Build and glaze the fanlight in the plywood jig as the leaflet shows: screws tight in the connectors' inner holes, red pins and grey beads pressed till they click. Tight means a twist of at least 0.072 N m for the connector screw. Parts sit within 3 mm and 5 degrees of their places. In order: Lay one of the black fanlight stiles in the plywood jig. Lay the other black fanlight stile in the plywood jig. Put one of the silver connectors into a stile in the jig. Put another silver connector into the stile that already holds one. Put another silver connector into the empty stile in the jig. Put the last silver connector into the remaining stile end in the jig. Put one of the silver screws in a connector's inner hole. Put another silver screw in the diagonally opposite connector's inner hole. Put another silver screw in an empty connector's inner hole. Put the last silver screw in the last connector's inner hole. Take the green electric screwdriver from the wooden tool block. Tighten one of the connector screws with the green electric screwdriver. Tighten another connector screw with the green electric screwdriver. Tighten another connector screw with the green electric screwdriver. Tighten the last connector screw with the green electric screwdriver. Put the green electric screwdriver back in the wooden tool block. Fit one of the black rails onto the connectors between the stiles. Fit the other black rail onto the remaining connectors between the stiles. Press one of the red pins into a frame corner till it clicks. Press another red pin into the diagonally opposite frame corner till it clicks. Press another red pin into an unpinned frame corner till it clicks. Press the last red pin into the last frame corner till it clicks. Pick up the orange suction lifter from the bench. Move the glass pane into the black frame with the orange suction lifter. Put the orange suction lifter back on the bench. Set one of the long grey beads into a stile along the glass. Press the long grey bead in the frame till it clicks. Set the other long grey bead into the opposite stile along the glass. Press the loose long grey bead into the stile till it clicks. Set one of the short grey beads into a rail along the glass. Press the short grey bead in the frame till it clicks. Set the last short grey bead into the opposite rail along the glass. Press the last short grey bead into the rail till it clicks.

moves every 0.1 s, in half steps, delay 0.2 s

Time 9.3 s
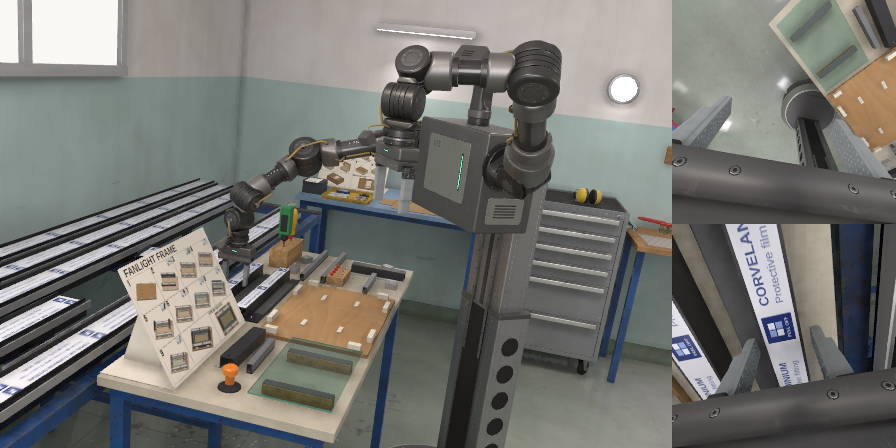C514 R439688742501600500403501525056e485581764 L538574582500600500463500593110e600499576

hold
R500500500500502500460
R498500499500502500460
R500500500500500500460
R500498500500500500460
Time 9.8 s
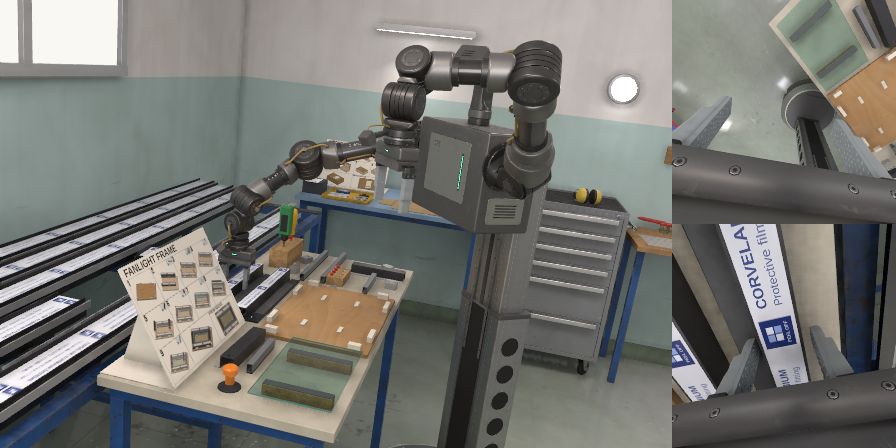C514 R439690742500600500403500525056e486584762 L538574582500600500463500593110e600499576

R500498500500500500460
R500498503
hold
hold
R500498500
hold
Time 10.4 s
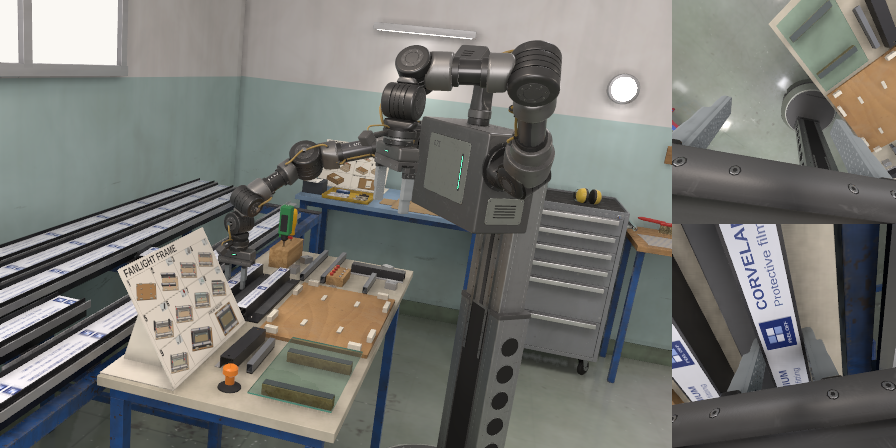C514 R439690742500600500403500525040e486584762 L538574582500600500463500593110e600499576

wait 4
R500496500
R500496497
hold
hold
hold
R503472500
R506444500
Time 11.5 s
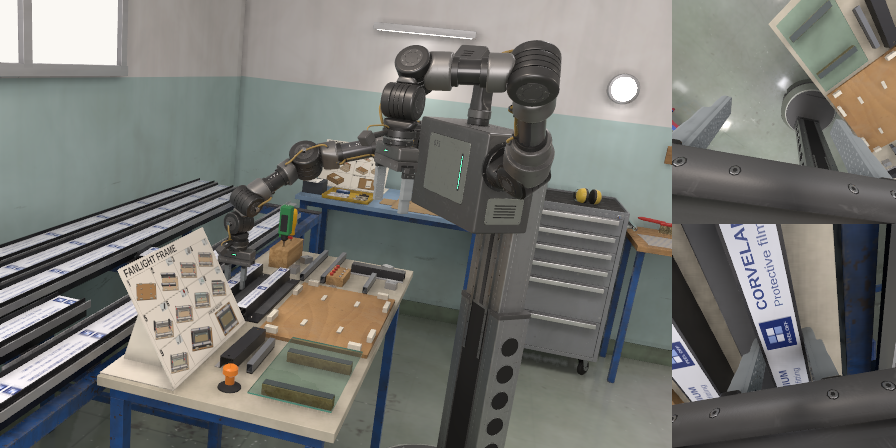C514 R439690741500600500403500525040e486584762 L538574582500600500463500593110e600499576

R514422499499500502500
R531420497
R541438495
R549464491
R566484487
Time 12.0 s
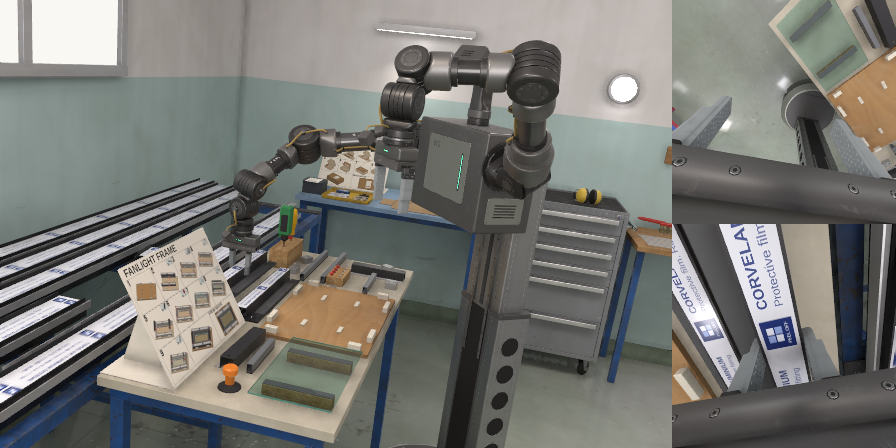C514 R443675741499600500403499525040e484572771 L538574582500600500463500593110e600499576

R579488480
R589490475
R587490474 L502498501
R573490472
R560490472
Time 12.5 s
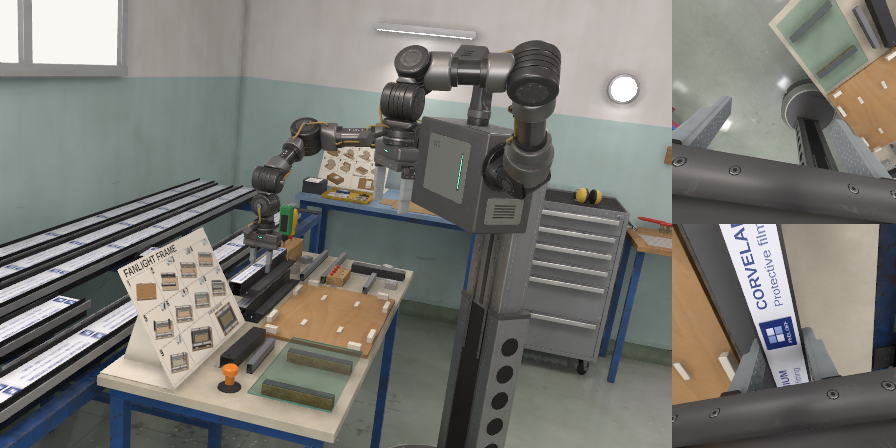C514 R461672737499600500403499526040e484567781 L538574582500600500463500593110e600499576

R563492459
R576490444e493498458
R579488433
R574488434
R559490442
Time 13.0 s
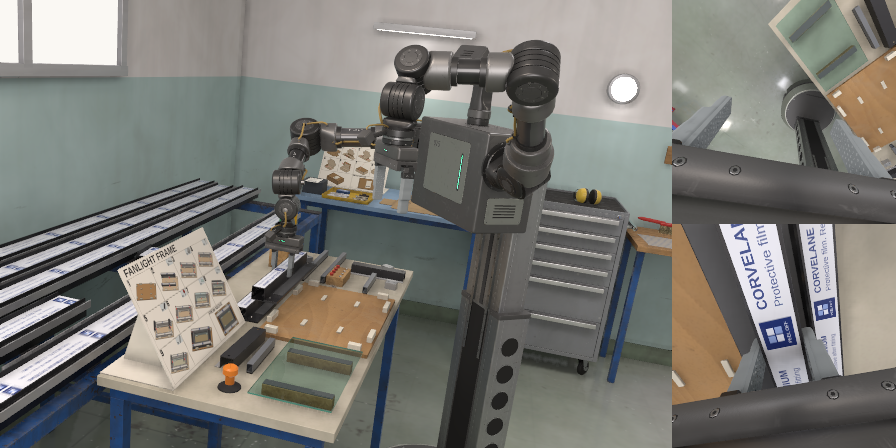C514 R478670726500600500403500526040e484567778 L538574582500600500463500593110e600499576

R539492460 L503500500
R521494478
hold
hold
hold
